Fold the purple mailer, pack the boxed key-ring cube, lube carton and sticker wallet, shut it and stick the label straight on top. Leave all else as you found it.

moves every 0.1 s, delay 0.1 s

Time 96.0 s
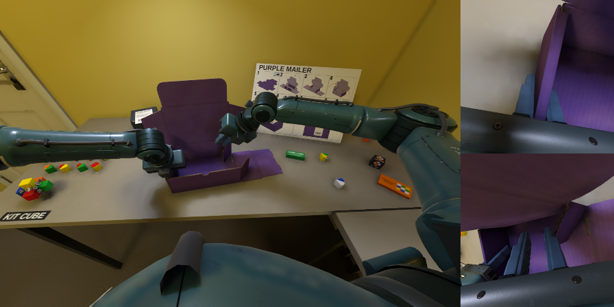C543 R496588355438575524578560517011e599547311 L450608340492591541598500521009e394533281 E487543

R550501490484488518500
R550508488483488517500
R545514483484487514500
R533524474487487508500
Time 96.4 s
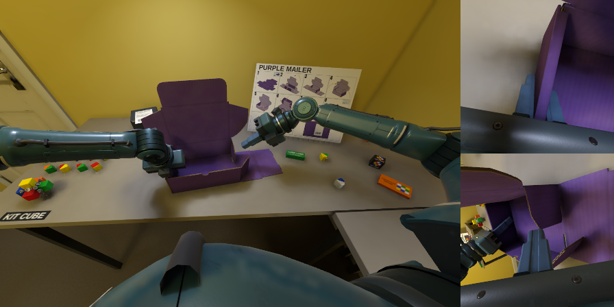C543 R517591350420560498560579512000e613553298 L450608340492591541598500521009e394533281 E487543

R517529469490488503500e507508489
R496523475494492500500e499505499
R479512488e491504509
R467505499
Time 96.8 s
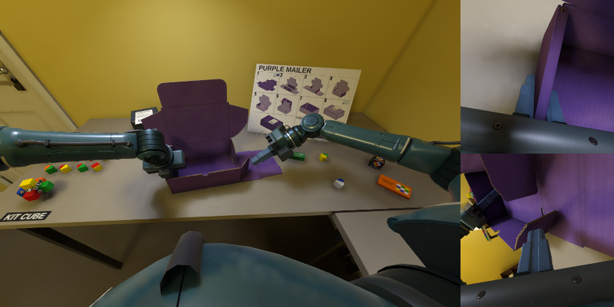C543 R517600340420557483556582512000e613557297 L450608340492591541598500521009e394533282 E487543

R462501504
R462500499
R465501490
R472501480
